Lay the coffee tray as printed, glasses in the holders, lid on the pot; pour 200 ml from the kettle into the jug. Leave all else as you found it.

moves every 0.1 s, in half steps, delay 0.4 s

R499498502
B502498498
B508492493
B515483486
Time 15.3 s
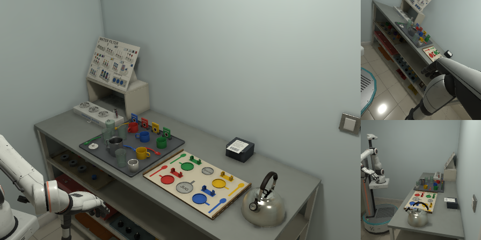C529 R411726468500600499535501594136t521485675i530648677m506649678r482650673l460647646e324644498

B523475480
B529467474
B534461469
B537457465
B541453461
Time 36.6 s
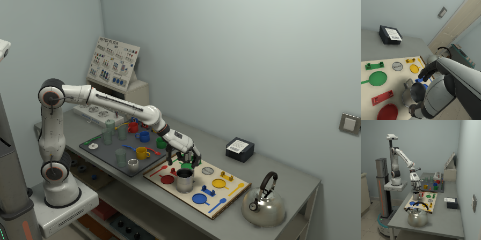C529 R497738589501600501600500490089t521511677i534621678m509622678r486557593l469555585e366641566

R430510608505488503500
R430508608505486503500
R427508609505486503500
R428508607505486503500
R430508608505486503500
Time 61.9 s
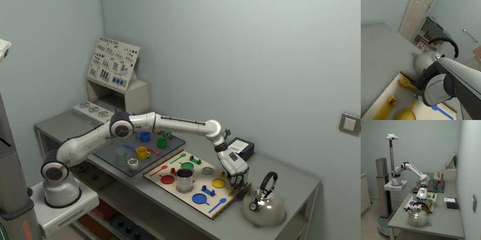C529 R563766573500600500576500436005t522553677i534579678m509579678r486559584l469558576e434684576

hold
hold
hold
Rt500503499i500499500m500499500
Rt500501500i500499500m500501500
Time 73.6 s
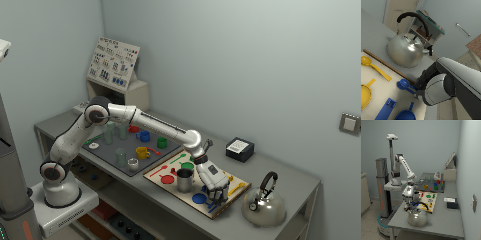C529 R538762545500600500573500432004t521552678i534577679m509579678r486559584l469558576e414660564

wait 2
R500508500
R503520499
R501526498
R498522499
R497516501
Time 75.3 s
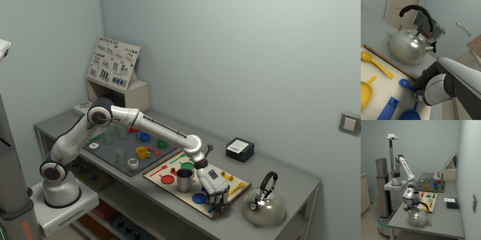C529 R539769546500600500573500432005t521551678i534578679m509578678r486559584l469558576e416662565

Rt500495500i500507500m500507501r500499503l500499502
Rt500496499i500505500m500508501r500497505l500500504
Ri500503500m500509502r500497505l501498507
R498500499t500501499r500498504
R498494499t500502500m500508503r500500503l501498504
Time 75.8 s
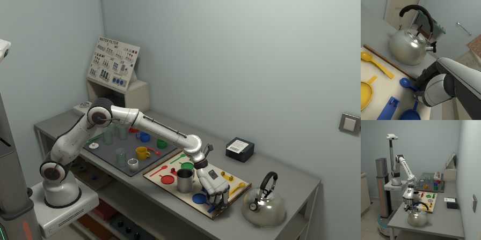C529 R539769546500600500573500432011t521549677i534582679m509580677r486559584l469558576e416662565

R498484499i500499499m500508503r500500503
R499466497r500501502
R498448499r500501502
R497444501m500495499
R497456501m500494499
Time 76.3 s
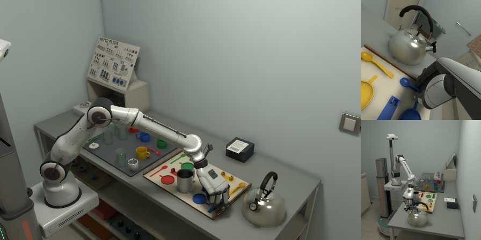C529 R538768546500600500573500431017t521548677i534585678m509588678r486556592l470556584e416662565

R498474499
hold
R497498501
hold
hold
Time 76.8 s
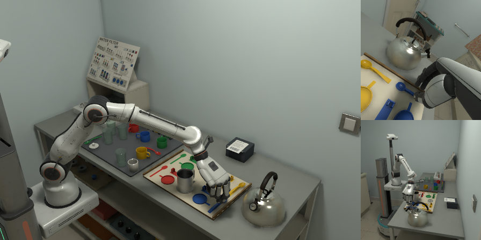C529 R538757545500600500573500431015t521548677i534584678m509585678r486557593l470555584e413659565

R497484501t500495500i500506500m500506500
R495466504t500489500i500512500m500511500
R485438515501496498500t500484500i500516501m500516500
R469424529500490500500t500482500i500517501m500517500
R448428552500484500500t500482500i500517500m500517500
R428448573500478500500t500486500i500513500m500513500
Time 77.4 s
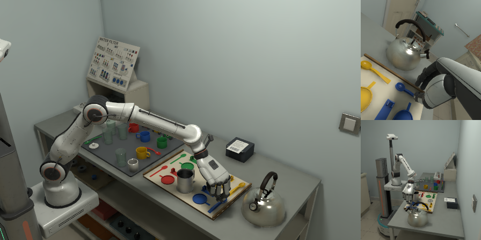C529 R538754546500600500573500431025t521544677i534590678m509590678r486557593l470555584e412658565

R417470585500474500500
R412488592501472503500i500503500
R408504594501472503500
R408510594502472501500
R408512594502470501500
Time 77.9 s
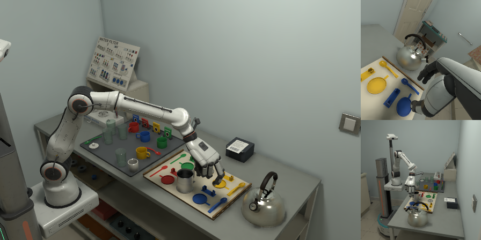C529 R524738562501600499583499445073t521519677i534613678m509614678r486557593l470555584e393647567

R411512593503470504500
R411512593503472504500
R411512593503472504500
R410512595501470503500
R410512595501470503500
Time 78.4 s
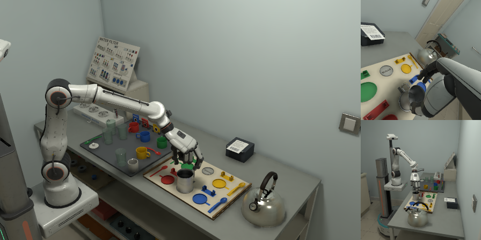C529 R500740588502600499595498469075t521518677i534614678m509614678r486557593l470555584e372641568

R411514593503472504500
R412512592503472504500
R411512593503470504500
R412514594503470504500
R413518592503472504500
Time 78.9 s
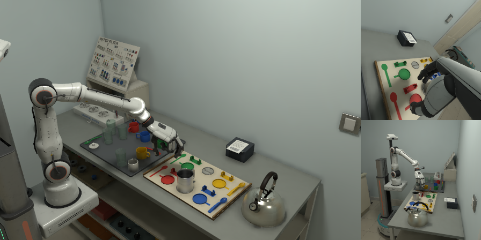C529 R476743614502600499600498495075t521518677i534614678m509614678r486557593l470555584e358640564

R414522591503472504500
R422530581503474504500
R436536566503478504500
R460536542503486504500
R482530522
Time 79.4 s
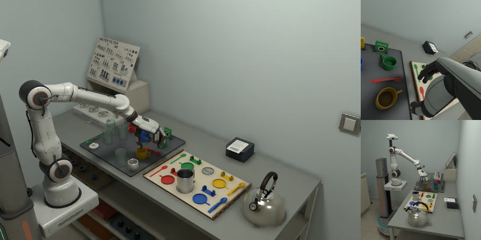C529 R453747639502600499598499522075t521518677i534614678m509614678r486557593l470555584e355640561

R494518508
hold
R499500497502498501500
hold
hold
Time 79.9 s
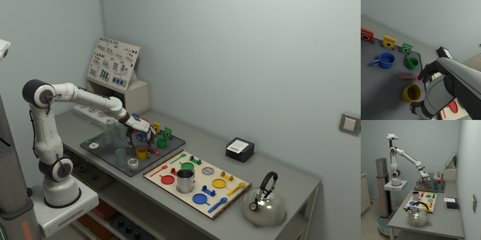C529 R443755650501600499595500532075t521518677i534614678m509614678r486557593l470555584e358640564

hold
hold
R503500499
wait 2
R501498498
hold
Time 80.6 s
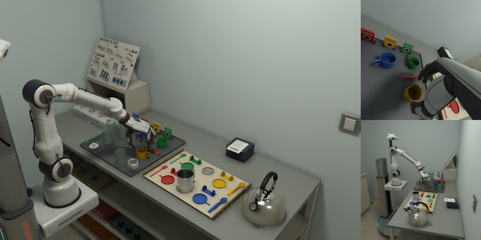C529 R443755650500600500594500533075t521518677i534614678m509614678r486557593l470555584e358640564

hold
R501512498
R501526498
R501534498
R500532500
R500530500
R499522497
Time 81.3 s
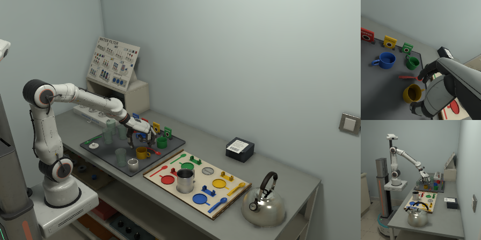C529 R444757650500600500594500533075t521518677i534614678m509614678r486557593l470555584e359640565

R499510497
hold
hold
Rt500504500i500497500m500497500
Rt500506500i500495500m500495500
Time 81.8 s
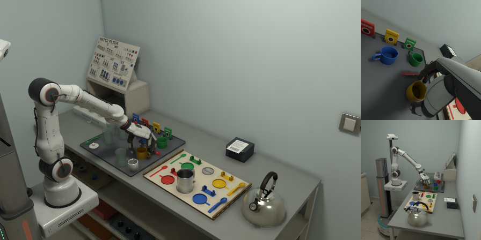C529 R444765650500600500594500533075t521518677i534614678m509614678r486557593l470555584e362640569

Rt500506500i500495500m500495500
Rt500505500i500494500m500495500
Rt500504500i500494500m500495500
Rt500504500i500494500m500495500
Rt500504500i500494500m500495500
Rt500499500i500499500m500495500
